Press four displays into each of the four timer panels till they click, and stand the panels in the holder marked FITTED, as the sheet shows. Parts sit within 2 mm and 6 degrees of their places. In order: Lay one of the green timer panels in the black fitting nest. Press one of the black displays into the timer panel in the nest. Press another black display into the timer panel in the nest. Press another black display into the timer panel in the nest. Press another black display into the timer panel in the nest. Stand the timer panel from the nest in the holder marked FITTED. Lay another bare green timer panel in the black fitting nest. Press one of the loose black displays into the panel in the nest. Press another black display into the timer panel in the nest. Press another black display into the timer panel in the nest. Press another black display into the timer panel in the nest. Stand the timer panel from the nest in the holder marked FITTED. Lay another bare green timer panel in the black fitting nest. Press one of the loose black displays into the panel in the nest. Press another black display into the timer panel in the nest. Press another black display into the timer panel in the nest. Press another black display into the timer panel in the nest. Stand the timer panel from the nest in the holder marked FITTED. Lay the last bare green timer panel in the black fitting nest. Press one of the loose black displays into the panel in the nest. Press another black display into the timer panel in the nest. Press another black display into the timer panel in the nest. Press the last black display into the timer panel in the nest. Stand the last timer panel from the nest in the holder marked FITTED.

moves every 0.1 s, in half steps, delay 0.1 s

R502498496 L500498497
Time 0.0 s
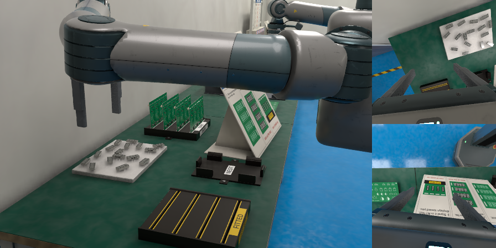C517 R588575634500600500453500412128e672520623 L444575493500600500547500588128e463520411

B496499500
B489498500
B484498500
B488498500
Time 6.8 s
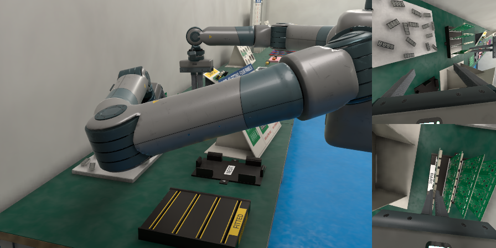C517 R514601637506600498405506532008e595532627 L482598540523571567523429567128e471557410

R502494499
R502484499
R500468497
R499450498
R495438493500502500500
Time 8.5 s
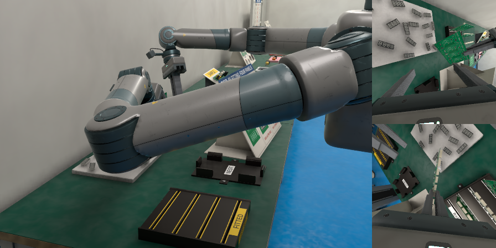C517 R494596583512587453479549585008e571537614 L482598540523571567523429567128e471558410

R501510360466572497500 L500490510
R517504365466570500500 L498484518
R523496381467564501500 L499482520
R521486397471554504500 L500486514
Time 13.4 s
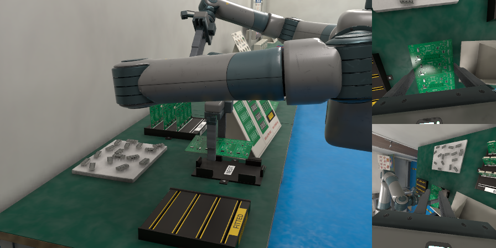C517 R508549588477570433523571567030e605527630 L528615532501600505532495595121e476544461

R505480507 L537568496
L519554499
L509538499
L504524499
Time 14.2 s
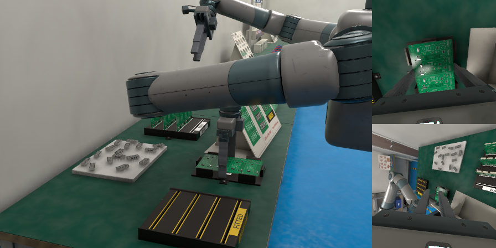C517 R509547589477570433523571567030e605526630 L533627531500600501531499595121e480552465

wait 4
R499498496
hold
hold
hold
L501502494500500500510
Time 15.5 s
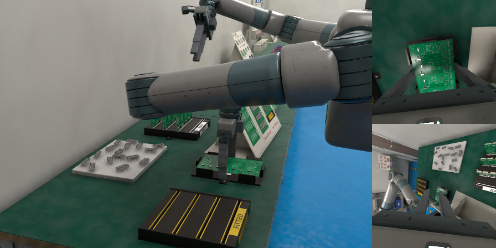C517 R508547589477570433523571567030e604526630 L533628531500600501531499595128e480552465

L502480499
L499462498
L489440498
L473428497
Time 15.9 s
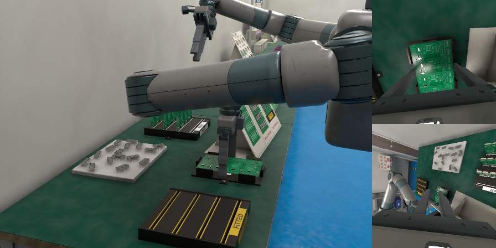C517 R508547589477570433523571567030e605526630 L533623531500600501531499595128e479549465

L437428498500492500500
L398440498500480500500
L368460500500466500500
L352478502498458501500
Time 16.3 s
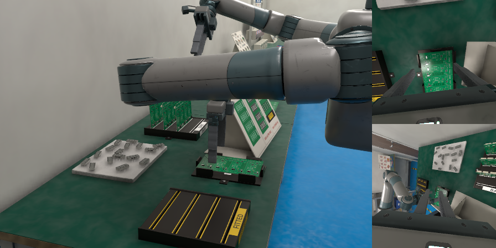C517 R508547589477570433523571567030e605526630 L516612531500600501520499598128e475541458

L348490507498452501500
R500498497 L347494515500450500500
L348496524500450500500
L349496533500450500500
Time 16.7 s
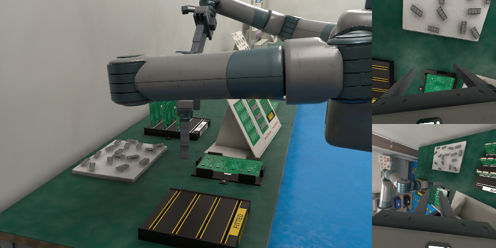C517 R508547589477571433523571567030e605526630 L493612533500600500495500600128e472540451

L352498543501450502500
L357498550501450502500
L373502548501456502500
L390504541500462503500
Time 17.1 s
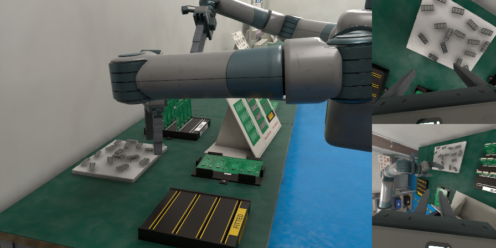C517 R508547589477571433523571567030e605526630 L467612542501600499465501594128e474539456

L420510532501472504500
L445512522501480504500
L469512512502488503500
L485510506
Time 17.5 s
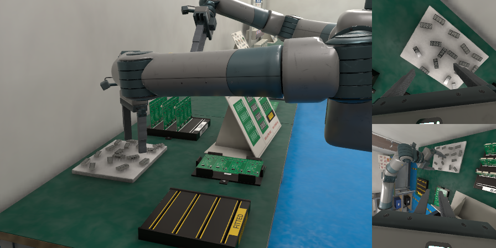C517 R508547589477571433523571567030e605526630 L458614546501600499455501589128e477540463

L494506502501496502500
hold
hold
hold
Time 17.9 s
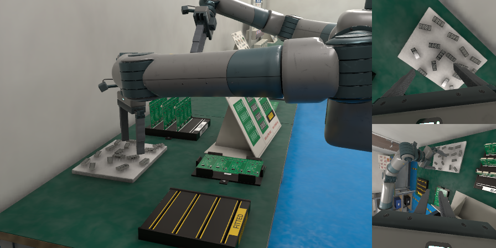C517 R508547589477570433523571567030e605526630 L457615546500600500453500588128e477541463

hold
L502506496501500502460
L500512497501500502460
L500518497500500500460
L500520497500500500460
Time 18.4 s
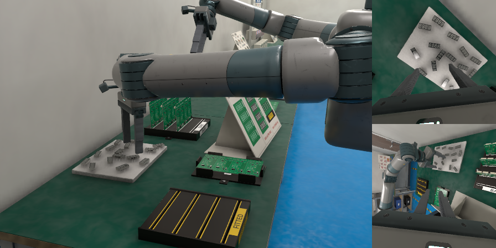C517 R508547589477570433523571567030e605526630 L457617546500600500453500588086e477541463

L502520499500500500460
L502520499500500500468
L502518499
L500518497
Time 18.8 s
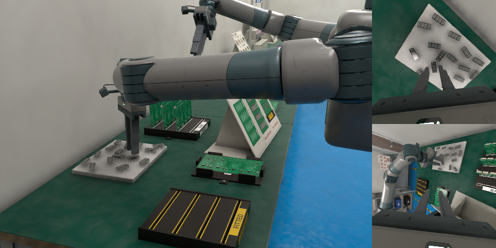C517 R508547589477570433523571567030e605526630 L457620546500600500453500588023e478544464

L500518497
L500518497
L500514497
L503510498
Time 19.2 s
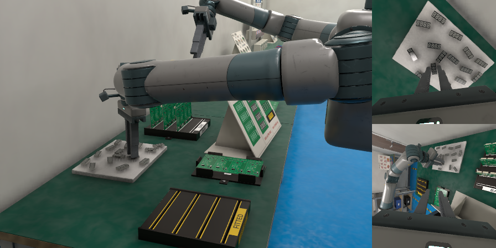C517 R508547589477571433523571567030e605526630 L457623546500600499453500588023e478545464

hold
hold
L500498497
hold
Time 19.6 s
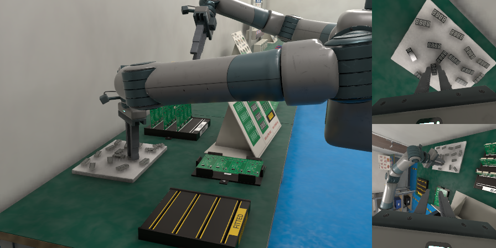C517 R508547589477570433523571567030e605526630 L457624546500600499453500588023e478546464

hold
hold
L500496497503500500477
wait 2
L502498499500500500500
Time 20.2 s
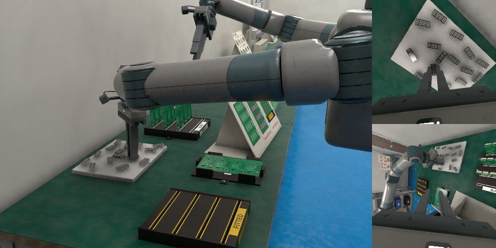C517 R508547589477570433523571567030e605526630 L457624546500600501453499588015e478546464

L502496499
L503488498
L505474497500498500500
L521452492502488499500
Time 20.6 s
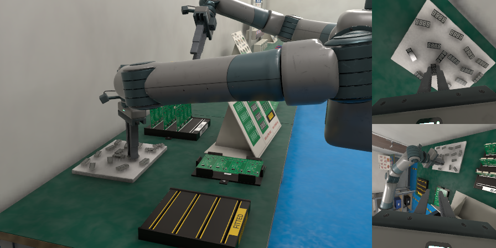C517 R508547589477570433523571567030e605526630 L457623547500600500453500588015e478545464

L545440488500476497500
L588444479502462496500
L628458473504452495500
L656476468504446495500
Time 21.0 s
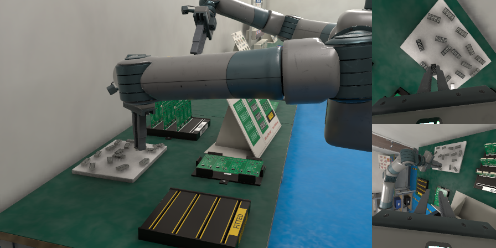C517 R508547589477570433523571567030e605526630 L472614544500600502435498576015e475541458

L669488466504444492500
L674496465504442492500
L672500467504442492500
L652508469504448495500
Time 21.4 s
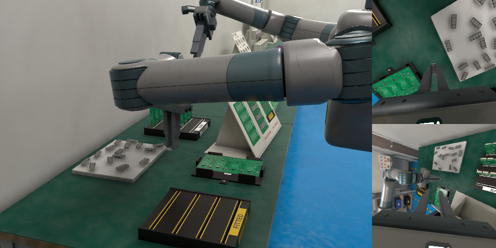C517 R508547589477570433523571567030e605526630 L496613539502600506416498554015e473544453

L628518473504456495500
L591528480502466496500
L560532487502476496500
L531528492502484499500
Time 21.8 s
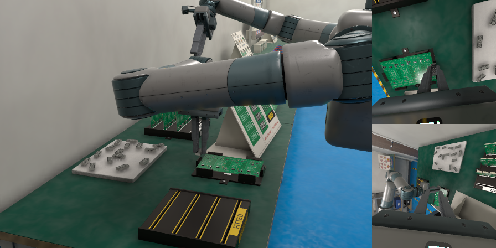C517 R508547589477570433523571567030e604526630 L514618536502600508406500533015e475549455

L515518497502492499500
hold
L503504498
hold
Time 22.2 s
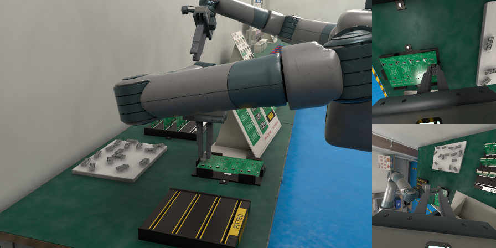C517 R508547589477570433523571567030e604526630 L516619536503600508405500531015e475552455

hold
hold
L501508494500498500500
L501516494
L501516494
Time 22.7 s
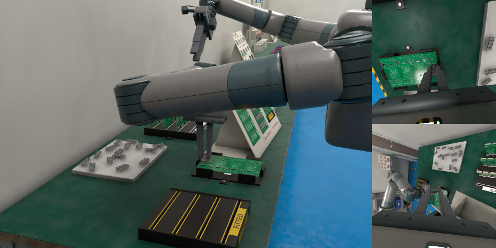C517 R508547589477570433523571567030e604526630 L516620536503600508405500530015e475553454

L502508496
L505502497
L507504495
L511504495
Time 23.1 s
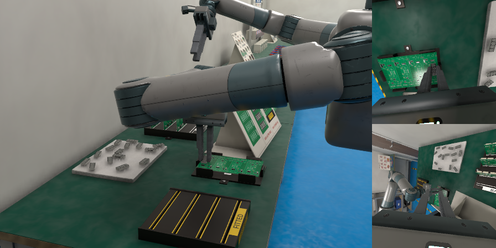C517 R508547589477571433523571567030e604526630 L516622535502600508405500530015e476553454

L514504492
L509504491
L505502489
L501502487
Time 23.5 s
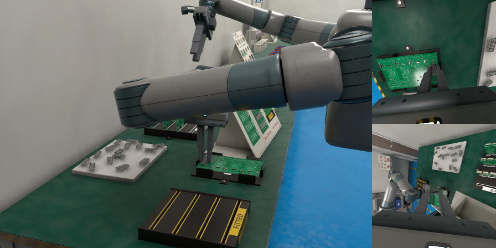C517 R508548589477570433523571567030e604526630 L516622535501600509404498530015e475553454

L500504486
L499506488497500500500
L501506492493500500500
L502508496487500502500
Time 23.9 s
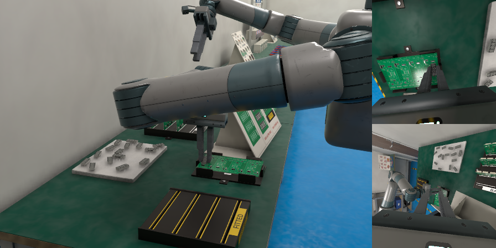C517 R508547589477570433523571567030e605526630 L516622535502600509405499530015e475553453

L502508496481502504500
hold
hold
hold
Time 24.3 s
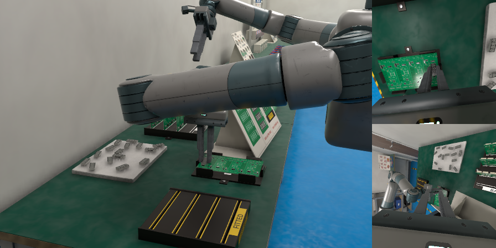C517 R508547589477570433523571567030e604526630 L516623535500600501405500531015e477552459

hold
L504508495
L504510495
L504512495
L504514495
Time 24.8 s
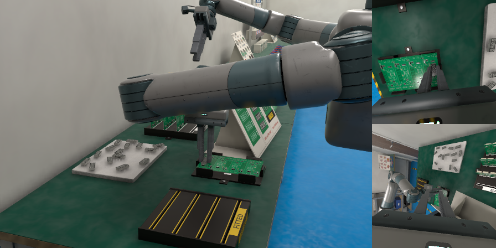C517 R508547589477571433523571567030e604526630 L516623535500600501405499531015e477552459

L504514495499502498500
L504512495
L504506495
L504502495
L504500495
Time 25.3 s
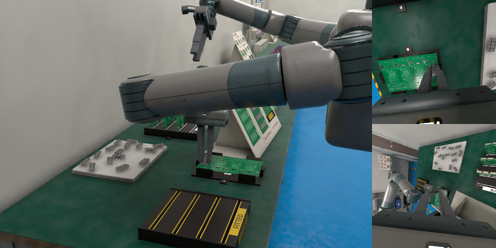C517 R508547589477570433523571567030e604526630 L516623535500600501405500531015e477552459

hold
hold
L504500495500500500510
L504500495500500500505
hold
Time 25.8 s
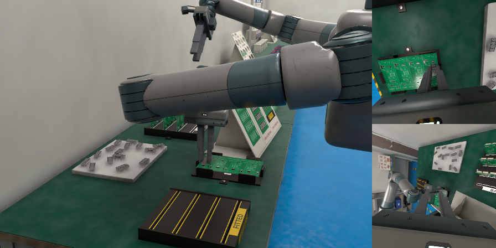C517 R508547589477570433523571567030e604526630 L516623535500600501405499531021e477552459

hold
hold
L500490497
L498480497500496500500
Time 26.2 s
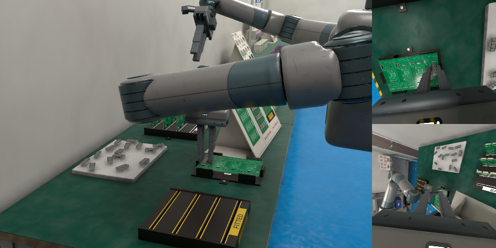C517 R508547589477570433523571567030e604526630 L516623535500600501405500531020e477552459

L493470497500476500500
L484466499500452500500
L467466499500422500500
L450470501500398500500
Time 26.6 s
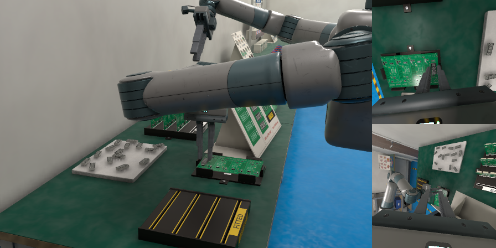C517 R508547589477570433523571567030e604526630 L514618535500600500400500509020e476550458

L437476501500384500500
L432482501500380500500
L430488501500378500500
L427492500500378500500
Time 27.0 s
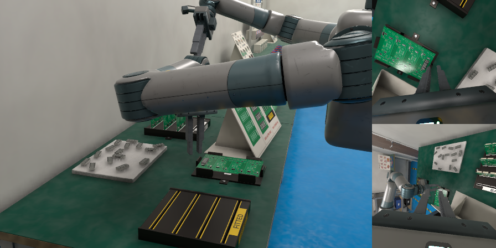C517 R508547589477571433523571567030e604526630 L504615535500600500412500452020e475550455

L427494500500376500500
L427496500501378502500
L428496502501378502500e497500492
L427496500501378502500e498502494
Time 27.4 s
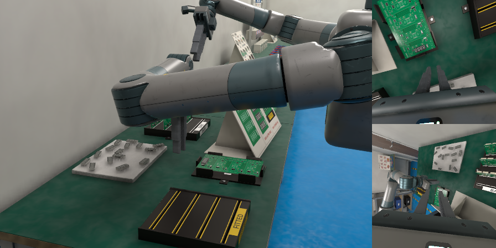C517 R508547589477571433523571567030e604526630 L491614536500600500472500404020e475552452

L427494500500376500500
L427496500500376500500
L428498502500378500500
L430502501498380501500
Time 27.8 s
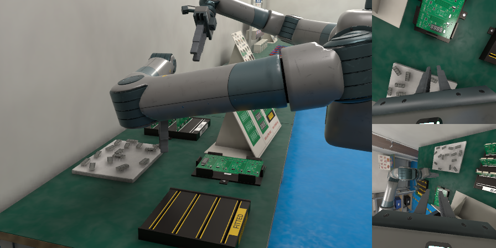C517 R508547589477571433523571567030e605526630 L480614536501600500534500406020e474552451

L437504501500392503500
L448508500500406503500
L463510499501430502500
L474510498501448502500
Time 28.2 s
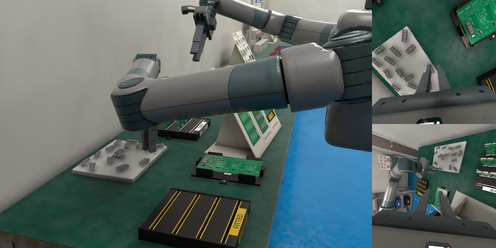C517 R508547589477571433523571567030e605526630 L469615537500600500582500442020e475554452

L486508498500468500500
L494504499500482500500
L499502498
L500500497501496502500
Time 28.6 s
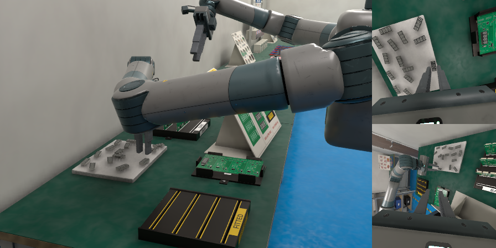C517 R508547589477571433523571567030e605526630 L467616537500600500591500459020e475555452

L500500497
hold
hold
hold
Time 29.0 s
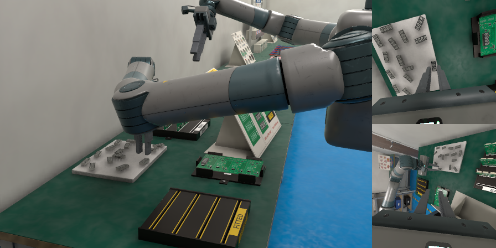C517 R508547589477570433523571567030e605526630 L467617537500600500592500460020e475555452

L502518499500500500504
L502536499
L503542498
L503532498
L502518499
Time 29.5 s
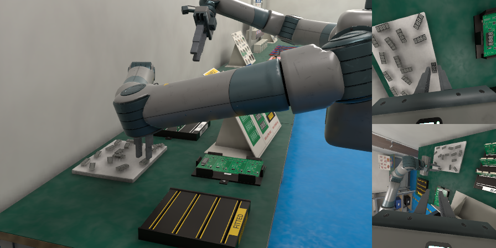C517 R508547589477571433523571567030e605526630 L467622537500600500592500460024e476558452

L500510497
L500504497
hold
hold
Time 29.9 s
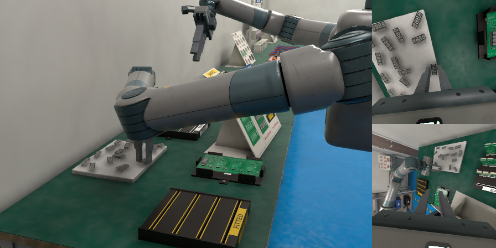C517 R508547589477570433523571567030e605526630 L467624537500600500592500460024e477559452

hold
L500498497500500500476
hold
hold
hold
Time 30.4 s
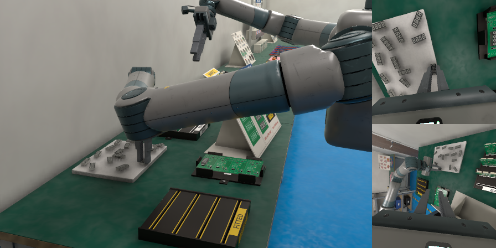C517 R508547589477570433523571567030e605526630 L467624537500600500592500460015e477559452

L502492499
L502480499
L505466497500512500500
L511456495500536500500
L527452493500564500500
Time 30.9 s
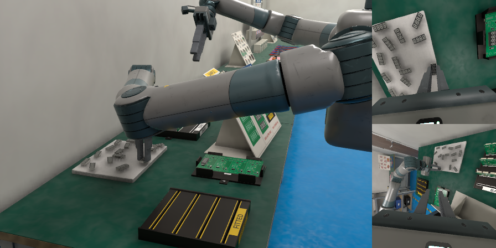C517 R508547589477570433523571567030e605526630 L467621537500600500590500457015e476557452

L550454491498592501500
L571462489497608502500
L584474487497618502500
L590484488498620501500
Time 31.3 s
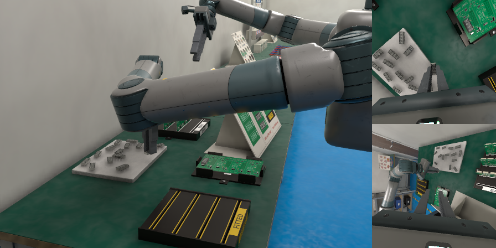C517 R508547589477570433523571567030e605526630 L477613536498600499550501413015e474552452

L592492489498622501500
L592494489500622503500
L594496487500622503500
L594496487501622502500
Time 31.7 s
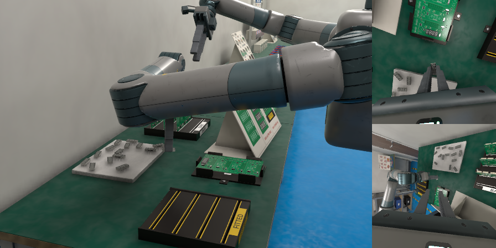C517 R508547589477570433523571567030e604526630 L490613535496600501490500400015e474551452

L594498487501622502500
L594498490501622502500
L595500489503622500500
L595502489503622500500
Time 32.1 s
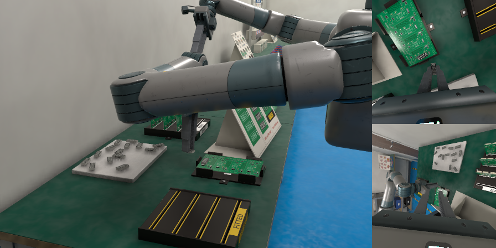C517 R508547589477570433523571567030e604526630 L506613533496600504428500431015e474549453

L595506489503622500500
L588514489503614500500
L575522491502602499500
L553526492502582499500
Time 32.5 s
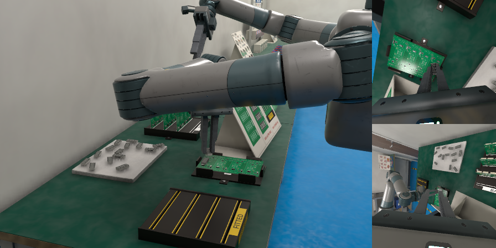C517 R508547589477570433523571567030e604526630 L521614532499600508400499492015e476550456

L533526494502562499500
L518522495502540499500
L509514496502524499500
L505506497502512499500
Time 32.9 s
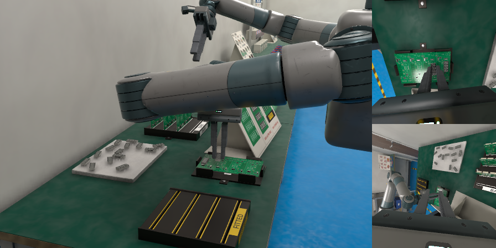C517 R508547589477570433523571567030e604526630 L527619531502600508403500526015e476551457

L502502499
L502500499500502500500
hold
hold
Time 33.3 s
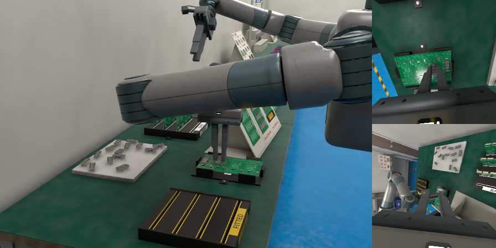C517 R508547589477570433523571567030e604526630 L527619531503600508405500530015e476552457

hold
L500506500
L500514500
L503516500
